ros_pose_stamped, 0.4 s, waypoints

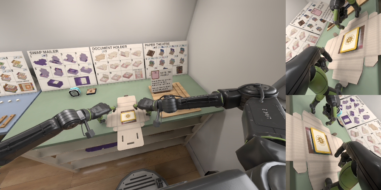R 456 -84 817, 29 11 -95, 56 79 26, 39, tips 15 10 115, 15 84 116, 6 44 75, -10 40 66, -21 39 59. L 466 115 818, 29 -12 -95, -54 80 -26, 40, tips 15 -9 116, 15 -84 116, 6 -44 74, -10 -40 66, -21 -39 60. Base. Head -12 44. Camera 101 -16 1315, 70 -15 -70, -21 -98 0
right_pose: {position: {x: 0.4559, y: -0.0841, z: 0.8166}, orientation: {x: 0.312, y: 0.937, z: 0.097, w: 0.123}}
right_gripper: {position: 0.0393}
right_thumb: {thumb_x: 0.0149, thumb_y: 0.0095, thumb_z: 0.1151}
right_index: {index_x: 0.0149, index_y: 0.0840, index_z: 0.1163}
right_middle: {middle_x: 0.0061, middle_y: 0.0436, middle_z: 0.0747}
right_ring: {ring_x: -0.0100, ring_y: 0.0398, ring_z: 0.0657}
right_little: {little_x: -0.0209, little_y: 0.0393, little_z: 0.0594}
left_pose: {position: {x: 0.4663, y: 0.1148, z: 0.8181}, orientation: {x: -0.300, y: 0.941, z: -0.102, w: 0.121}}
left_gripper: {position: 0.0405}
left_thumb: {thumb_x: 0.0151, thumb_y: -0.0086, thumb_z: 0.1156}
left_index: {index_x: 0.0154, index_y: -0.0843, index_z: 0.1160}
left_middle: {middle_x: 0.0061, middle_y: -0.0437, middle_z: 0.0741}
left_ring: {ring_x: -0.0096, ring_y: -0.0400, ring_z: 0.0658}
left_little: {little_x: -0.0210, little_y: -0.0390, little_z: 0.0596}
base: {forward: 0.0000, left: 0.0000, turn_left: 0.000}
head: {pan: -0.211, tilt: 0.769}

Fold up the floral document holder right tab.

right_pose: {position: {x: 0.4558, y: -0.0851, z: 0.8109}, orientation: {x: 0.313, y: 0.936, z: 0.100, w: 0.123}}
right_gripper: {position: 0.0430}
right_thumb: {thumb_x: 0.0158, thumb_y: 0.0059, thumb_z: 0.1164}
right_middle: {middle_x: 0.0061, middle_y: 0.0436, middle_z: 0.0752}
right_ring: {ring_x: -0.0101, ring_y: 0.0398, ring_z: 0.0657}
right_little: {little_x: -0.0205, little_y: 0.0393, little_z: 0.0596}
left_pose: {position: {x: 0.4664, y: 0.1108, z: 0.8267}, orientation: {x: -0.300, y: 0.938, z: -0.117, w: 0.125}}
left_gripper: {position: 0.0397}
left_thumb: {thumb_x: 0.0181, thumb_y: -0.0096, thumb_z: 0.1156}
left_index: {index_x: 0.0154, index_y: -0.0846, index_z: 0.1165}
left_middle: {middle_x: 0.0060, middle_y: -0.0437, middle_z: 0.0742}
left_ring: {ring_x: -0.0098, ring_y: -0.0395, ring_z: 0.0662}
left_little: {little_x: -0.0216, little_y: -0.0390, little_z: 0.0598}
base: {forward: -0.0001, left: 0.0001, turn_left: 0.000}
